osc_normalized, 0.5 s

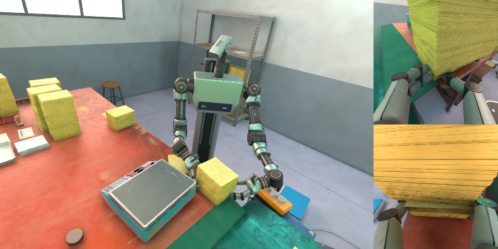R 588 -65 808, 59 67 -46, 75 -66 -1, 97, tips 0 -51 150, 12 63 150, -12 63 149. L 658 67 810, 16 -93 -32, -99 -17 0, 14, tips 0 17 146, 12 -14 147, -12 -15 147. Camera 1373 -211 1591, -87 2 -50, -2 100 9

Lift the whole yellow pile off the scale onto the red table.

[0.005, 0.002, -0.035, 0.001, 0.007, -0.004, -0.30, 0.000, -0.060, 0.001, 0.000, 0.069, -0.007, 0.000, 0.059, -0.003, -0.001, 0.005, -0.032, 0.000, 0.000, 0.000, 1.00, 0.000, -0.010, -0.001, 0.000, 0.000, 0.000, 0.000, 0.000, 0.000]
